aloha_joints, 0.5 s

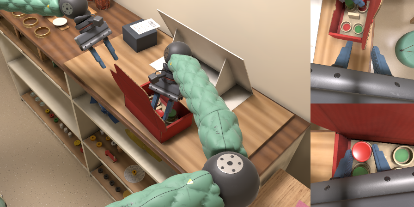R joints 95 10 -99 84 -64 101 -132, 706 123 87, -43 -21 -88, -43 90 0, 40. L joints 105 80 -97 128 -71 60 -41, 621 319 207, 25 -55 -80, -97 -14 -21, 40. Torso joints 614. Base. Camera 306 -531 939, 35 59 -72, 87 -50 1
[1.841, 1.400, -1.694, 2.227, -1.241, 1.039, -0.722, 0.37, 1.657, 0.179, -1.735, 1.472, -1.114, 1.762, -2.303, 0.36, 0.614, 0.000, 0.000, 0.000]

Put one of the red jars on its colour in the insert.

[1.841, 1.401, -1.694, 2.227, -1.241, 1.039, -0.722, 0.37, 1.640, 0.176, -1.757, 1.469, -1.130, 1.736, -2.312, 0.33, 0.613, 0.000, 0.000, 0.000]
